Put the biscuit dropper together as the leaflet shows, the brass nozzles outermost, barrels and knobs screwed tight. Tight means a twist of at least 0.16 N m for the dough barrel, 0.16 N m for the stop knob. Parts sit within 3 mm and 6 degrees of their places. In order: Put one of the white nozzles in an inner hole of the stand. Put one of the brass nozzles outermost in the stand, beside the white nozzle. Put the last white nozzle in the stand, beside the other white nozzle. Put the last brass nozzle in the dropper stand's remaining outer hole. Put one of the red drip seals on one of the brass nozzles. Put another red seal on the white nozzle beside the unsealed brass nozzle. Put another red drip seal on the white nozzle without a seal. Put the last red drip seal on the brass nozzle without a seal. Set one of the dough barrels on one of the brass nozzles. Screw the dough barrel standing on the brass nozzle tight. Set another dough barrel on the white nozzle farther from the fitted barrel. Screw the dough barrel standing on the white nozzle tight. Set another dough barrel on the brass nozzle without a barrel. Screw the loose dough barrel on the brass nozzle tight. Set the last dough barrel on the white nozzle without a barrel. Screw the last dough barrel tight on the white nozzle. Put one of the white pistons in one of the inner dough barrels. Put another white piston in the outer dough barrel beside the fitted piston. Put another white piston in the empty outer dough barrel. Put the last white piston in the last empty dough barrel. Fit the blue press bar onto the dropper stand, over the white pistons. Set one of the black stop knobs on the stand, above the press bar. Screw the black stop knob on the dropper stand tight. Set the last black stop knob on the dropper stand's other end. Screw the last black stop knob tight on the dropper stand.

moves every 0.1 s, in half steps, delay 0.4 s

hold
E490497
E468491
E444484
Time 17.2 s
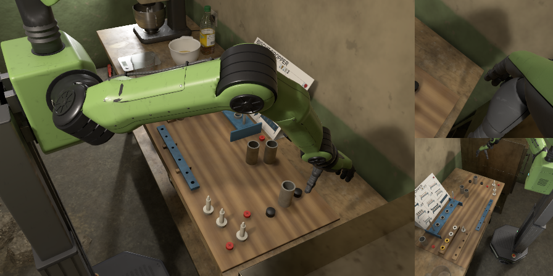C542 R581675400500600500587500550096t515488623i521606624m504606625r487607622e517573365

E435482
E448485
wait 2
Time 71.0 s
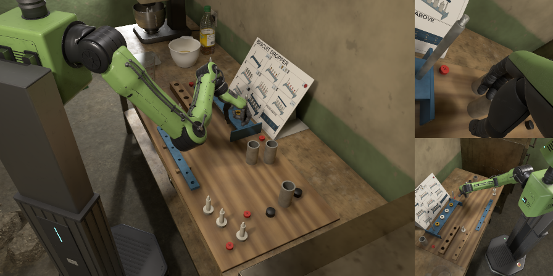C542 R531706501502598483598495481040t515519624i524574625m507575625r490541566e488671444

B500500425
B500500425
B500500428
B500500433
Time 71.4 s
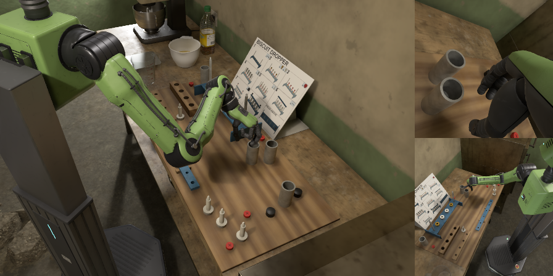C542 R538706469498598483592495460040t515519624i524574625m507575625r490541566e483671421

B500500441
B500500451
B500500463
B500500476
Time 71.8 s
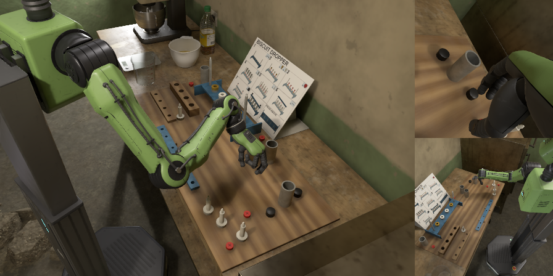C542 R538706436494599484581495442040t515519624i524574625m507575625r490541566e473671401

R501498503 B500500490
hold
hold
hold
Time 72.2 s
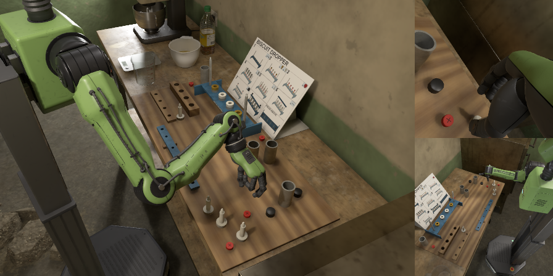C542 R534706418492599485574495432040t515519624i524574625m507575625r490541566e467671391

R500500500
hold
hold
R500518500500494500500
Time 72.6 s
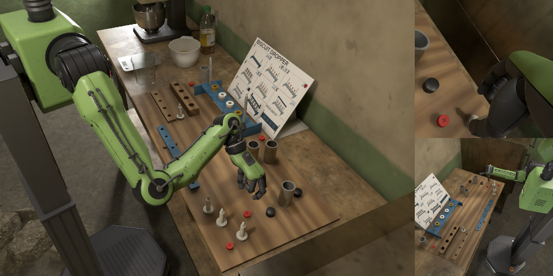C542 R535706418492599485573495432040t515519624i524574625m507575625r490541566e467671391

R500540500502486501500
R500560500504476501500
R502568501504470501500
R502572499504468501500
R502570501504470501500
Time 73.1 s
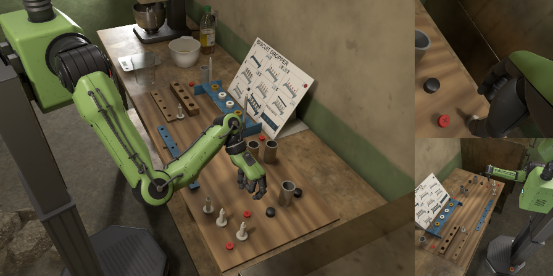C542 R535709418492599485576496435040t515519624i524574625m507575625r490541566e465671391

R499562502504474501500
R499552502504478501500
R500542500502482501500
R500534500502486501500
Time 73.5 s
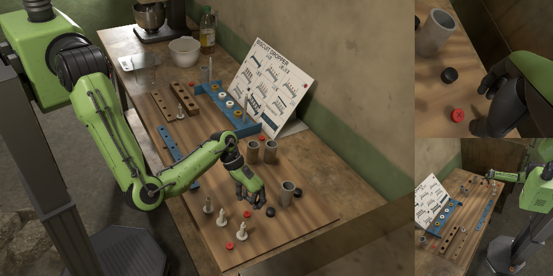C542 R535723418494599486588498452040t515519624i524574625m507575625r490541566e458673388

R500520500
hold
hold
hold
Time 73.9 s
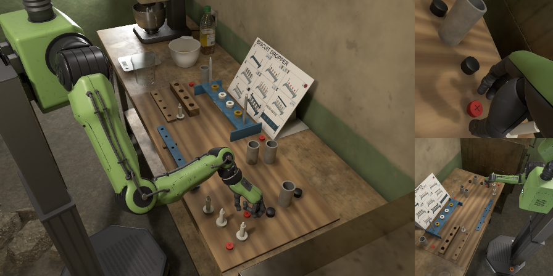C542 R535733418495599486594500465040t515519624i524574625m507575625r490541566e456674388

Rt500508500i500492500m500491500
Rt500512500i500488500m500488500
Rt500511500i500489500m500488500
Rt500502500i500499500m500498500
Rt500506498i500498499m500497498r500500499
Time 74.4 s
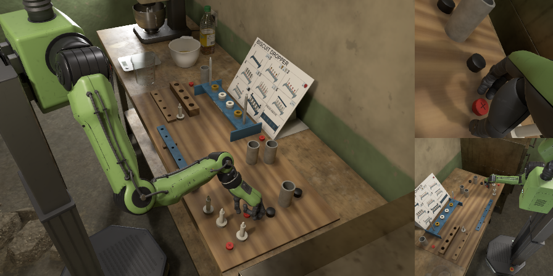C542 R535736418496599487595500468036t515521624i524572625m507573626r490541566e455675388

Rt501511496i499495498m499496497r500500497
R498488506t501511497m499495498
R496468513498504499500i499494498m500495498r500500497
R491456535500496500500r500500497
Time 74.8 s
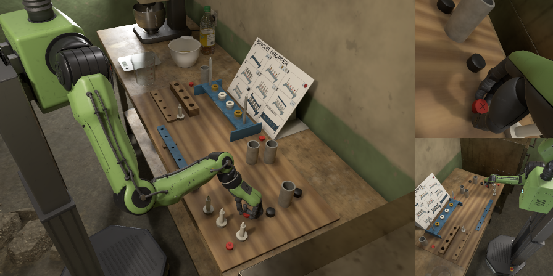C542 R535736418496599487595500468020t515529624i524564625m507564625r490541565e455675388

R482456566502480501500
R474460592503462503500r500500497
R472464613501450502500
R471466623502446501500r500501497
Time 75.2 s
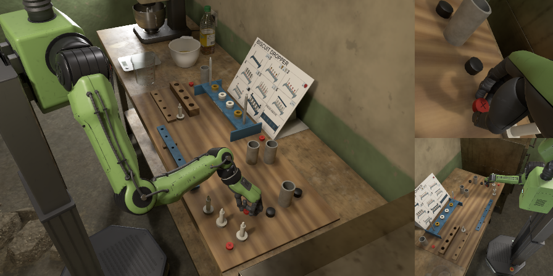C542 R535730422496599487595500468017t515531624i524563625m506563624r490541561e455675388

R472470625502444501500
R474474628502446501500
R476476628502448499500r499501499
R477476629501450498500
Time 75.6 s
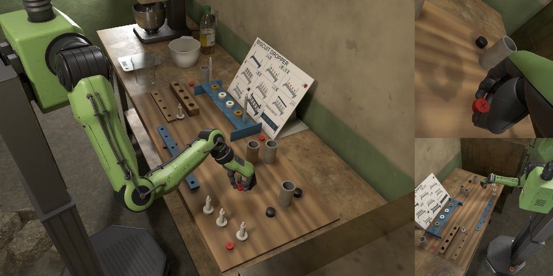C542 R529722444499599487600501501017t515531624i524563625m507563624r490541558e452681397

R479478630501452498500
R484480629500454500500
R488482630500456500500
R493482632501458498500
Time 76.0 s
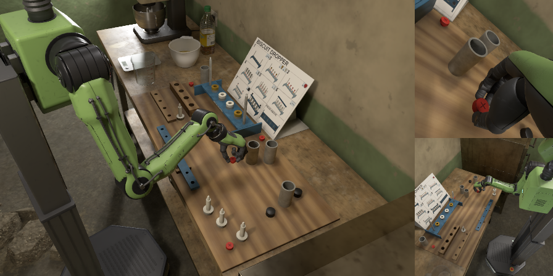C542 R525717467504599488594500535017t515531624i524563625m507563624r490542557e449686412

R498484631501460498500
R505488627500464500500
R516492620500470500500
R526496608501478498500
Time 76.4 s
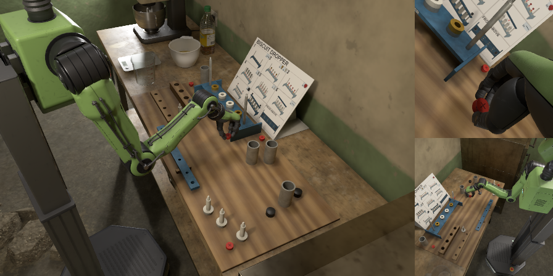C542 R522712498509599491574500568017t515531624i524563625m507563624r489543556e448688442

R533502592501484498500
R537506572
R541508552500498500500
R538514534
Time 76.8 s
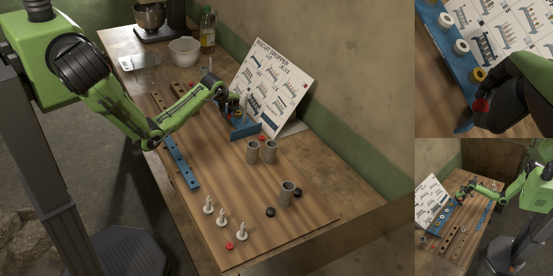C542 R526710524511599492556500583017t515531624i524563625m507563624r489543556e455681462

R528518519501502498500
R515518507
hold
hold
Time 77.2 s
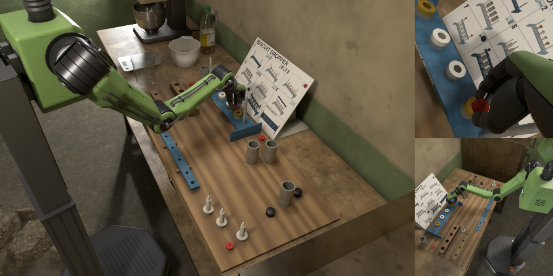C542 R534712537511599492553501585017t515531624i524563625m507563624r489543556e464672471

hold
hold
R501504498501504502500
R499506496501506504500
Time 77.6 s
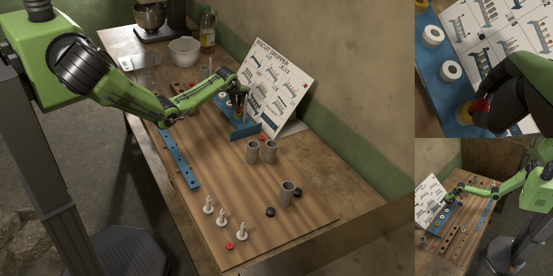C542 R536714537512599492553500585017t515531624i524563625m507563624r489543556e465671471

R499508496501506504500
R501506498
R500506500t500510497m500496499r500501499
R499508502
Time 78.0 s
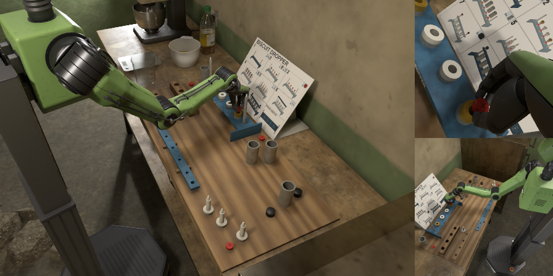C542 R536715537511599493555500584017t515531624i524563625m507563624r489543556e465671471

R499508502
R500506500
R500504500
hold
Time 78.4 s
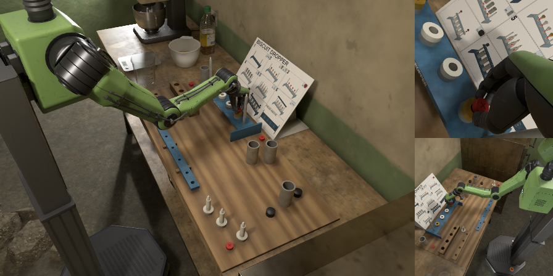C542 R536717537509599493556501583017t515531623i524563625m507563625r489543556e465671471

hold
Rt500505499i500497499m500497499
Rt500499500i500499500m500499500
Rt500499500i500502500m500502500
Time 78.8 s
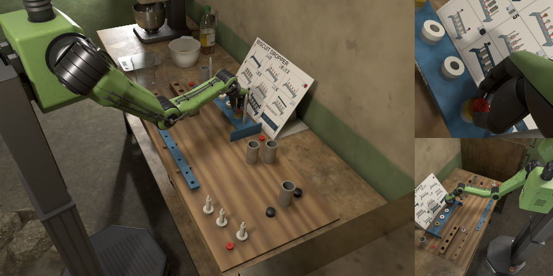C542 R536717537509599493556501583017t515531623i524563625m507563625r489544555e465671471

Rt500498500i500503500m500503500
Rt500497500i500505500m500504500
Rt500496500i500504500m500504500
Rm500504500r500498504
Rt501497500i500502500r501497506
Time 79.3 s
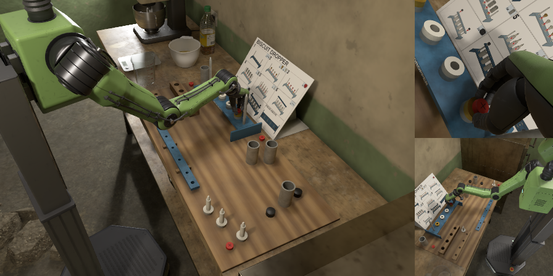C542 R536717537509599493556501583020t514529624i524564625m507565625r489544555e465671471

Rr501498507
Ri500502501r500499506
R499488498t500495501i500505501m500504501
R493468496500498500500m500504500r500500503
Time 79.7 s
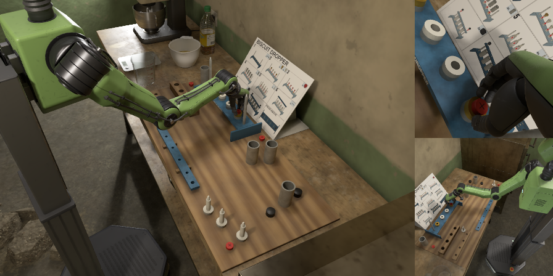C542 R536718537509599493556501583028t514525624i524568625m507569625r489543556e465671471

R476462482
R449468461501500502500
R435478432503508503500
R441480405505518504500
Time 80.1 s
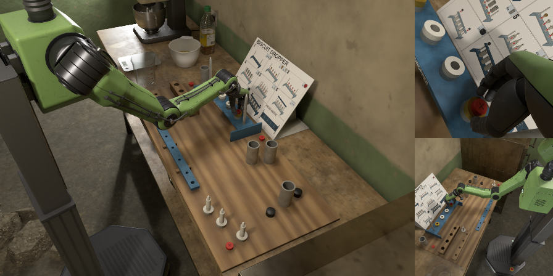C542 R536717537509599493556501583034t515523624i524572625m507571625r490540564e465671471

R462486384505530506500
R488494375502540507500
R513500374502548507500
R528502379503550505500
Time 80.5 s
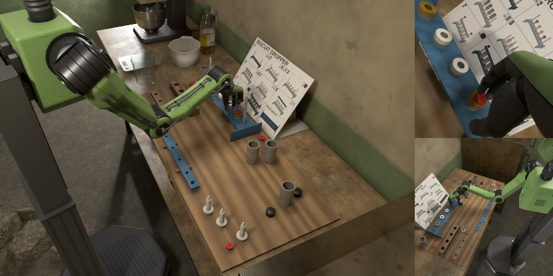C542 R525709526508600495559500581040t515519625i524574626m507574625r490541566e453681461

R536504390501550502500
R540506402502544501500
R541506414500540500500
R539506428500534500500
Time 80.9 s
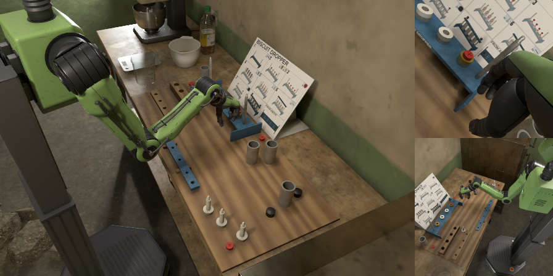C542 R523708504503600496578500563040t515519625i524574626m507574625r490541566e451687447

R528504450500522500500
R514500475498510499500
hold
hold
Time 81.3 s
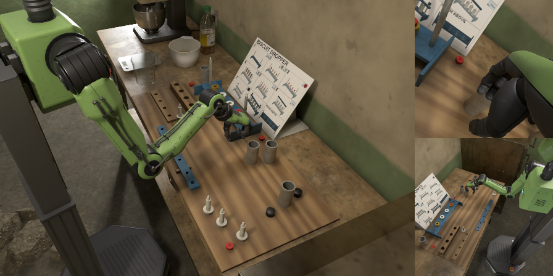C542 R531709481501600497595500531040t515519625i524574626m507574625r490541566e457686427

hold
R500500500 B500500496
B500500485
B500500470
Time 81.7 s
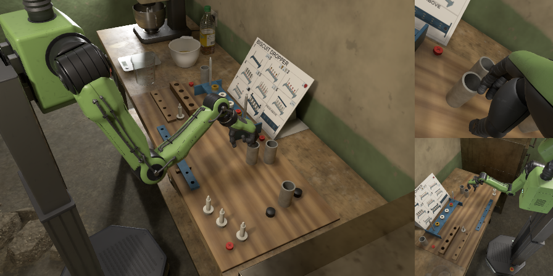C542 R534709476501600497597500524040t515519625i524574626m507574625r490541566e458685424

R501500498 B500500455
B500500443
R498500498 B500500434
B500500429
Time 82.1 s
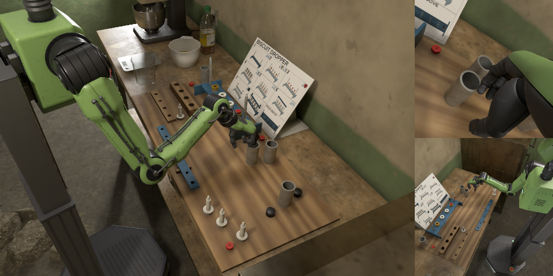C542 R535709472501600497598500521040t515519625i524574626m507574625r490541566e457685421

B500500428
B500500430
R500500500 B500500437
B500500447
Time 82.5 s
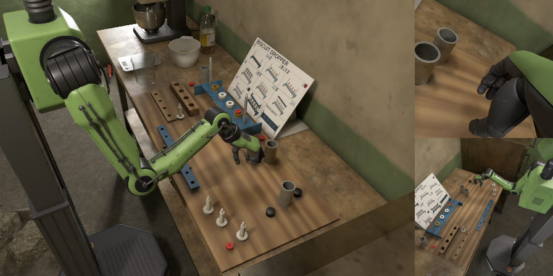C542 R535709445500600497600500504040t515519625i524574626m507574625r490541566e449685409

B500500459
B500500474
R500498502 B500500489
R503498504
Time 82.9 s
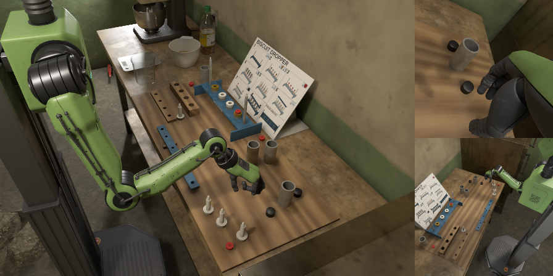C542 R531709419499600497599500486040t515519625i524574626m507574625r490541566e442685400

hold
hold
hold
hold
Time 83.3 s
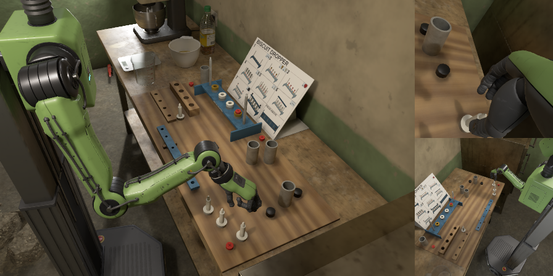C542 R528709406499600497597500477040t515519625i524574626m507574625r490541566e437685395

R482500491500504500500
R466502478500510500500
R456510457500518500500
R457520443502524498500
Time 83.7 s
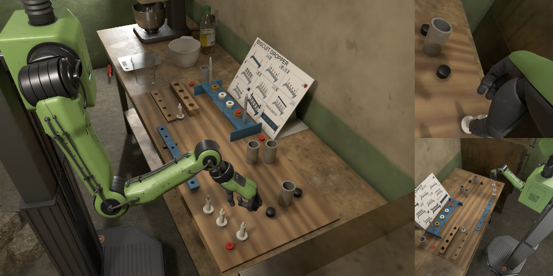C542 R528709407499600497597500477040t515519625i524574626m507574625r490541566e437685395

R473540438502526498500
R490556441502522500500
R500566455502514500500
R503568473502504500500
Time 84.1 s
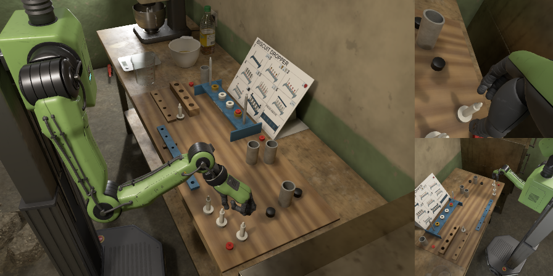C542 R522710402499600497596500470040t515519625i524574626m507574625r490541566e432685390

R502562486502498500500
R499554494502496500500
R500544498500494498500
R500534500500494500500
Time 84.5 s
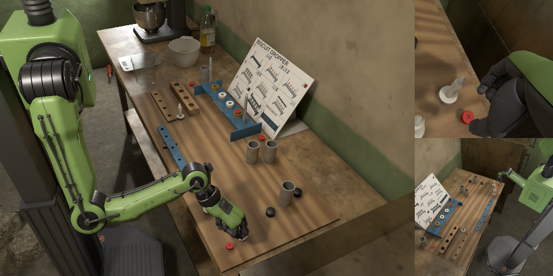C542 R519723390500600499590500456040t515519625i524574626m507574625r490541566e425684382

R500518500
R502506500
hold
hold
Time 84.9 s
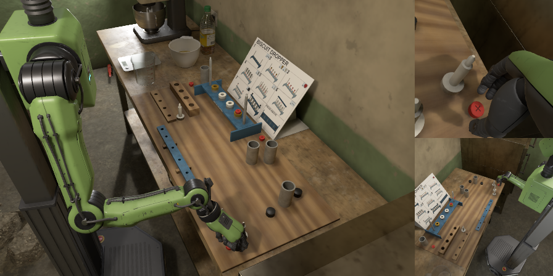C542 R519734389500600500591500459040t515519625i524574626m507574625r490541566e424685384

Rt500506500i500495500m499496500
Rt500513500i500487500m499488500
hold
Rt500506500m500495500
Rt500501499
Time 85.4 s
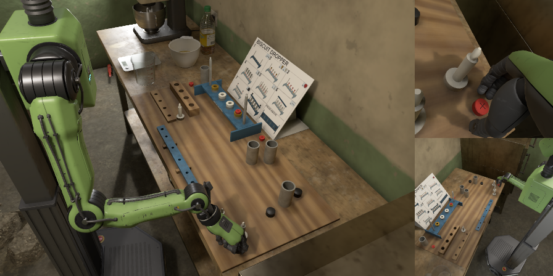C542 R519736388500600500591500460040t515520625i524574626m507574625r490541566e424685384

Rt501506498i499497499m500499499r500500499
Rt501511497i499494498m500496498r500500497
Rt501509497i499495498
R500496502i499494498m500496499r500500497
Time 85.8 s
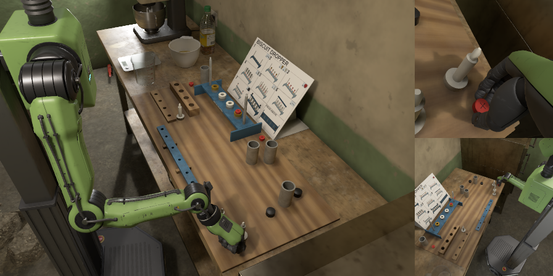C542 R519736388500600500591500459019t515529625i524563626m506564625r490541566e424685384

R498474502500502498500t501508498r500500497
R499450504500504498500
R498428514t501509498r500500497
R498418533498498500500
